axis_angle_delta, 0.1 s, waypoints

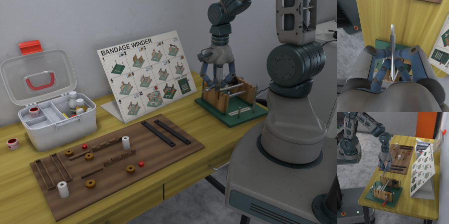R 370 -283 161, -2 -4 -100, 48 -88 2, 19, tips 0 -19 156, 19 0 156, 0 19 156, -18 0 156. Base. Camera 32 637 624, 44 -73 -52, -86 -52 0

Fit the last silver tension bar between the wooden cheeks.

position: -3.7 -7.5 0.7; rotation: -0.06 0.02 -1.00 11.1; gripper: 0.4; thumb: 0.0 0.4 -0.2; index: -0.7 0.0 -0.3; middle: 0.0 -0.7 -0.4; ring: 0.8 0.0 -0.4
base: 0.1 0.0 0.0
